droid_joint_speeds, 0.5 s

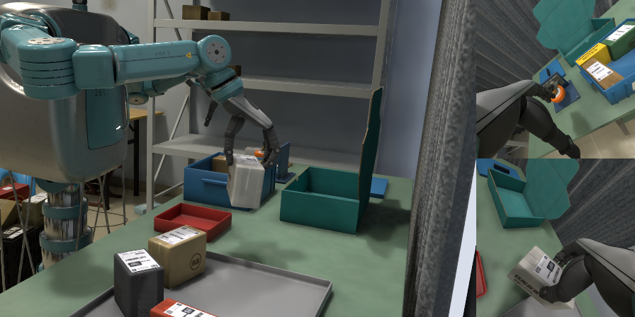R joints 82 50 -73 94 67 -69 26, 571 -256 1011, -8 -5 -100, 95 29 -10, 52, tips 15 14 125, 21 81 125, 4 81 125. L joints -20 52 35 134 55 -79 17, 360 414 972, 0 0 -100, -100 0 0, 96, tips 15 12 123, 21 -106 124, 4 -106 125. Torso joints 329. Base. Camera 728 -1153 1229, -19 96 -23, 98 20 5

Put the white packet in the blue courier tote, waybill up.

[0.06, -0.44, -0.10, 0.24, 0.11, -0.14, -0.15, 0.61, 0.000, 0.000, 0.000, 0.000, 0.000, 0.000, 0.000, 0.000, 0.000, 0.00, 0.00, 0.01, 0.01, 0.01, -0.01, 0.00, 0.00, 0.000, 0.000, 0.000, 0.000, 0.000, 0.000, 0.000, 0.000, 0.000, -0.002, 0.000, 0.000, 0.000]
